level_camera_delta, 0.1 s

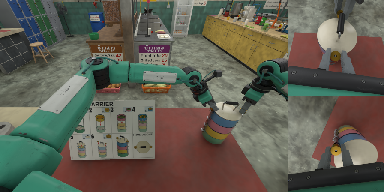R 468 417 409, 0 100 0, -79 0 -61, 24. L 335 411 428, 69 71 -10, -14 0 -99, 25. Base. Camera 643, 0 63 77, 100 0 0

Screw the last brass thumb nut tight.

R499500500500500500515 L500500500500500500475 B500500500
